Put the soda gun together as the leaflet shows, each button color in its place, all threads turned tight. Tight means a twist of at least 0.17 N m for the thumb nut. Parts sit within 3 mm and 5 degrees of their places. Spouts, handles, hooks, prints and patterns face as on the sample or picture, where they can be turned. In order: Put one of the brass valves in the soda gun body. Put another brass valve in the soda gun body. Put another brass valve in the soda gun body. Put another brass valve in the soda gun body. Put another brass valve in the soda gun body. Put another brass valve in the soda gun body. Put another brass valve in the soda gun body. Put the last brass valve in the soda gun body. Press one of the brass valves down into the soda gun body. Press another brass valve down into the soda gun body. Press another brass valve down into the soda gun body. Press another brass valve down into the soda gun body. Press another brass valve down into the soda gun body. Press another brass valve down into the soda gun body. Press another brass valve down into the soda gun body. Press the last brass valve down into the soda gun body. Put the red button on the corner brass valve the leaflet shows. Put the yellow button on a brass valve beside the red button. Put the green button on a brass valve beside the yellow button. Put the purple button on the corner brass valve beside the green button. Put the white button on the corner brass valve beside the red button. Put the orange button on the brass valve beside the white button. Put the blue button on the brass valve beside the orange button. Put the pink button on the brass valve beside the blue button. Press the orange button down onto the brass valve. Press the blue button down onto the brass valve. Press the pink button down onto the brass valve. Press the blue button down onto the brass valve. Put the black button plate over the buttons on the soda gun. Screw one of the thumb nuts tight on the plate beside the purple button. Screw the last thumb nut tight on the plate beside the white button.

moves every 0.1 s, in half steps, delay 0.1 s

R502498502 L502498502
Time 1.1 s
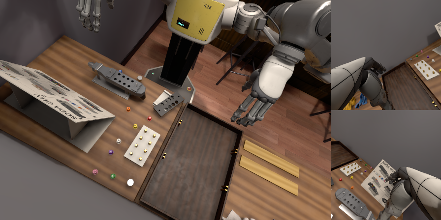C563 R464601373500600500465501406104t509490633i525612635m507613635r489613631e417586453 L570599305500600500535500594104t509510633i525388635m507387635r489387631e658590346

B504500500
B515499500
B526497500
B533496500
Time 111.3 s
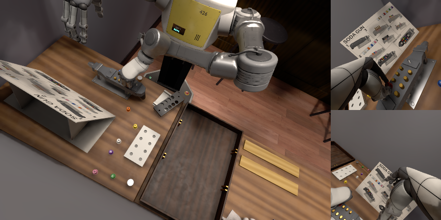C563 R458601360500600500465501406104t509490633i525612635m507613635r489613631e411586439 L485666355500600500577501564003t516463634i517436635m507451568r489453560e580589328

L502496502
hold
L504496502t500500499i500499500
L504490502t500502500i500497500
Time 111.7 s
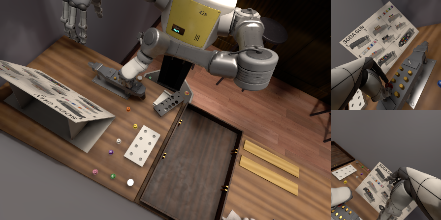C563 R457601360500600501465501406104t509490633i525612635m507613635r489613631e411586439 L485665355501600500577500564006t516465634i517434635m507451568r489453560e580588329

L504472498t499507500i500493500m500501503r500502503
L505458488500498500500t498510501i499490500m500500505r500503507
L514464453500492500500t499508500i499493500m500503505r500503507
L524480418500486500500m500501508r500501506e547492488
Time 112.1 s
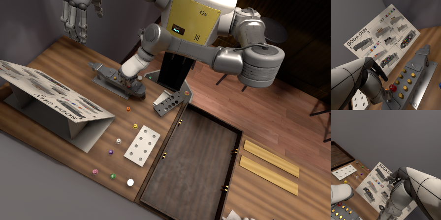C563 R457600360500600500465501406104t509490633i525612635m507613635r489613631e411586439 L486659353501600500576500565018t515473634i517425635m507452572r489456565e581584329

L530504398500484502500t500501500m500501505r500500504e550508485
L530524394500484500500m500498504r500500503
L530538396500484500500m500500502
L527546402500484500500m500500502
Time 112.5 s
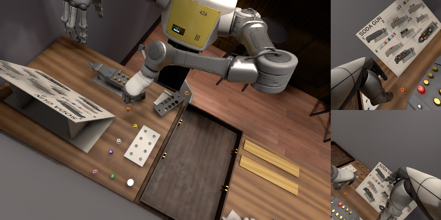C563 R458600360500600500465501406104t509490633i525612635m507613635r489613631e411586439 L492663329501600501567499574021t514475634i516423635m507453578r489456571e593587325

L524560418498484502500m500500502
L520572434498484502500e505554486
L514572463498488500500
L507558489498494500500
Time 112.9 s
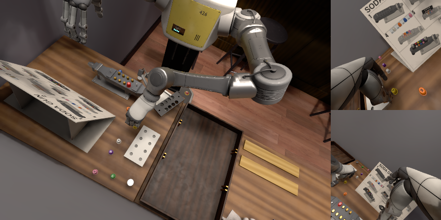C563 R458600360500600500465501406104t509490633i525612635m507613635r489613631e411586440 L496677314500600501559499581020t514475634i516423635m507453580r489456571e596598322

L502532500
hold
hold
hold
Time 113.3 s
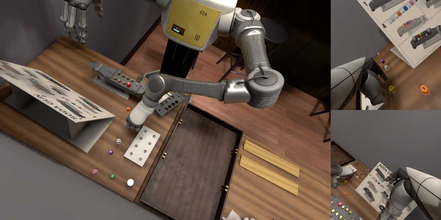C563 R457600360500600500465501406104t509490633i525612635m507613635r489613631e411586440 L496681314500600500558500581020t514475634i516423635m507453580r489456571e595601322

L504516500t500498500i500501500
L504534498t501495500i500505500
L504534498
L504522500t501496500i500505500
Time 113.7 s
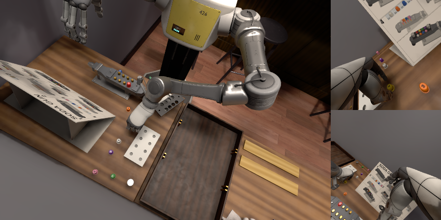C563 R458601360500600501465501406104t509490633i525612635m507613635r489613631e411586440 L496687314501600500558500581015t515471634i516427635m507453580r489456571e595605321

L502508502t501496500i500505500
L502502502i500505500
Lt500497500i500505500
Lt500497500i500505500
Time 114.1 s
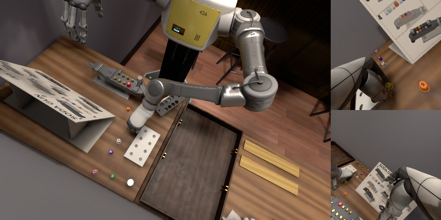C563 R458600360500600500465501406104t509490633i525612635m507613635r489613631e411586440 L496688314500600500558500581009t516468634i517432636m507453580r489456571e595607321

Lt500496500i500505500
Lt501496500i501506500
Lt500494499i501507498
L502494502t501482493i503519492m500500497r500500498
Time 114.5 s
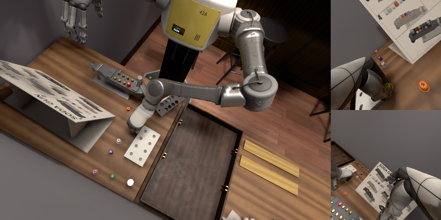C563 R458601360500600500465501406104t509490633i525612635m507613635r489613631e411586440 L496688314500600500558500581005t516466635i517436636m507453580r489456571e595607321

L502478502t503470487i505529485r500500497e500480502
L501454506500504500500t504467485i506530484m500500496r500500497e502464504
L496428520500510500500t504467486i506531485m500500497r500500497e505448507
L491410535500514500500t504468486m500500497r500500497e501438510
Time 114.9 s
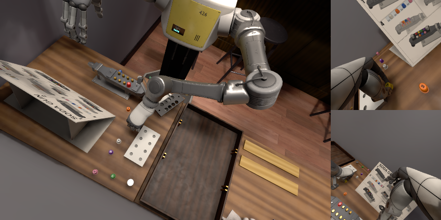C563 R457601360500600501465501406104t509490633i525612635m507613635r489613631e411586440 L496682314500600500560500580002t516464634i518437635m507453576r489456568e595603322

L483410557500518500500t504468486m500500497r500500497e493438513
L477420572500518500500t504468486i506531484m500500497r500499497e482444516
L474430582500518500500t504468486m500500497r500499497e472450519
L472434586502520500500t504468486m500500497r500499497e470452521
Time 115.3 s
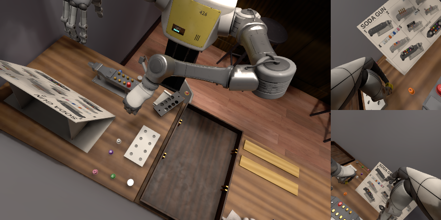C563 R458601360500600500465501406104t509490633i525612635m507613635r489613631e411586440 L491664327500600499569500572002t516464634i517437635m507453573r489456564e594590324

L469444590502520500500t504468486m500500497
L469454594500518500500t504468486m500500497r500499498
L467472597500518500500t504468486m500499498
L469492594502518500500t504468486m500499498r500499499
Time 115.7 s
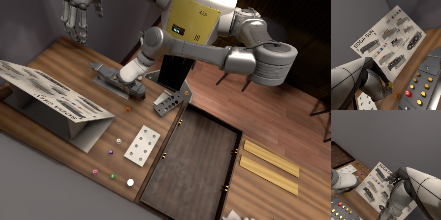C563 R458600360500600501465501406104t509490633i525612635m507613635r489613631e411586439 L483653349500600499580500560003t516464634i517437635m507452569r489454561e584580330

L480516564502512500500t504468486e457510510
L491530533500506500500t504468486e472520501
L499524512t504468486e486516499
Lt504468486e496510498
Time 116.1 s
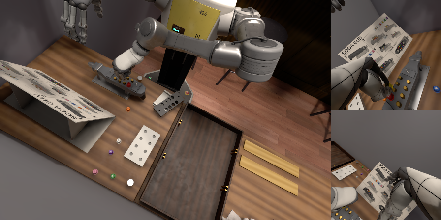C563 R457601360500600501465501406104t509490633i525612635m507613635r489613631e411586439 L480658358500600500583500555003t516464634i517437635m507452568r489454560e578582331

Lt504468486
Lt504468486
L504502500t504468486
L504512500t504468486
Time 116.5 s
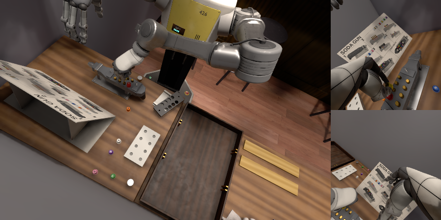C563 R458600360500600500465501406104t509490633i525612635m507613635r489613631e411586439 L480658358500600500583500555003t516464634i517437635m507452568r489454560e578582331

L504522498t504468486
L502524500t504468486
L502518500t504468486
L504510502t504468486
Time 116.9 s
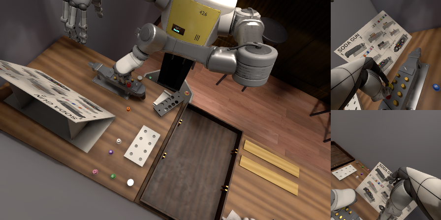C563 R458601360500600501465501406104t509490633i525612635m507613635r489613631e411586439 L480662358500600500583500555003t516464634i517437635m507452568r489454560e577585330

L504506500t504468486
L500502500t504468486
L498502498t504468486
L500502500t504468486
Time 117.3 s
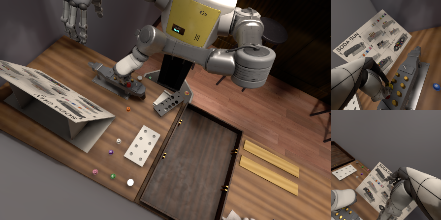C563 R458600360500600500465501406104t509490633i525612635m507613635r489613631e411586439 L480663357500600500583500555003t516464634i517437635m507452568r489454560e577587330

L504504502t504468486
L504510502t504468486
L504516500t504468486
L504522500t504468486
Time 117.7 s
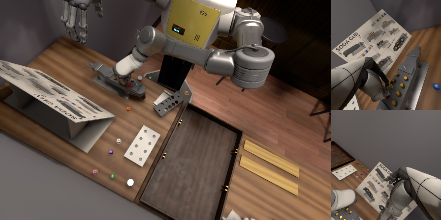C563 R458601360500600500465501406104t509490633i525612635m507613635r489613631e411586439 L480664358500600500583500555003t516464634i517437635m507452568r489454560e577587330

L504526500t504468486
Lt504468486
L504520500t504468486
L504520500t504468486
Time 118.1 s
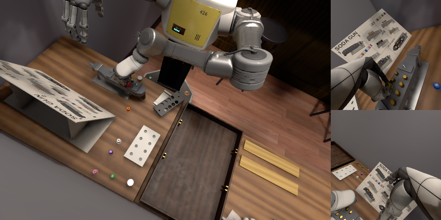C563 R458600360500600500465500406104t509490633i525612635m507613635r489613631e411586439 L480666357499600499583501555003t516464634i517438635m507452568r489454560e577590329

Lt504468486
L504516500t502475491i504524490
L504508502t500491498i501508498e498498502
L502498502t500501500i499500500
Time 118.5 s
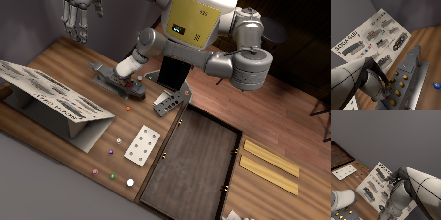C563 R458601360500600500465501406104t509490633i525612635m507613635r489613631e411586439 L480666357500600499583501555003t516464634i518437635m507452568r489454560e577590329

L502498502i499500500
L504498502i500500499
L504496502t500500499i500499499
L504490500t500502499i500498499
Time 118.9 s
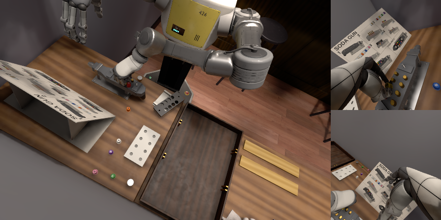C563 R457601360500600500465501406104t509490633i525612635m507613635r489613631e411586439 L480666358500600500583500555007t516466634i517435635m507452568r489454560e576588330

L502474496500498500500t499506500i499493500m500501503r500501503
L501460486502492500500t498509500i499488500m500501505r500502506
L502460454502480502500t499507501i500491501m500503506r500503507
L504472420504470504500i500496500m500501507r500501506e523492494
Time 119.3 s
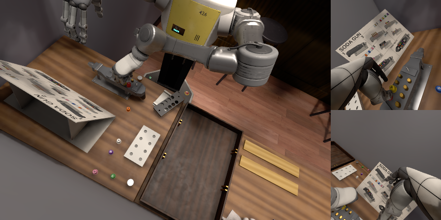C563 R458600360500600500465501406104t509490633i525612635m507613635r489613631e411586439 L480660355500600501581500559018t515473634i516426635m507453571r489456565e578585330

L503486400506466505500i500499500m500500507r500500505e523500492
L502494394504464504500r500500503
L504498394502462504500r500500502
L504498396502462504500m500499501
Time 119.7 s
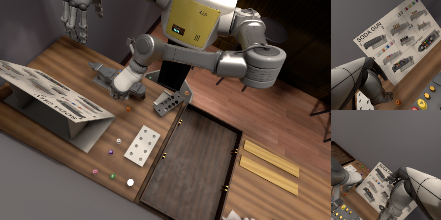C563 R458601360500600501465501406104t509490633i525612635m507613635r489613631e411586439 L480657334496600504563499577021t514476634i516423635m507454579r489456571e582584329

L504500396501462506500e501516494
L502500396501462506500e494514497
L502502396501464506500e488522497
L502506396499464506500e482526498
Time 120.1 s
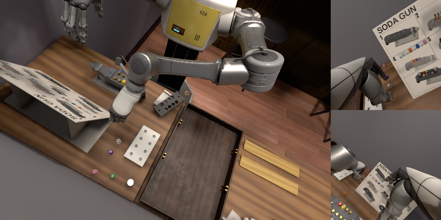C563 R458601360500600500465501406104t509490633i525612635m507613635r489613631e411586440 L480657311492600505540499592021t514476634i516423635m507453580r489456571e583587328

L504512396499462506500
L504518398499462506500
L503524400497462506500
L501526400497462508500e455542508
